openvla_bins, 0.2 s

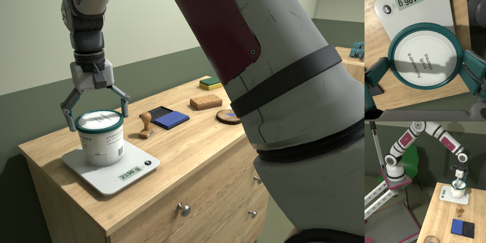R -203 -1 668, 0 89 46, -88 22 -42, 116. Camera 430, 1 -89 -46

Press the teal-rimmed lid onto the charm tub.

128 129 128 128 128 128 204
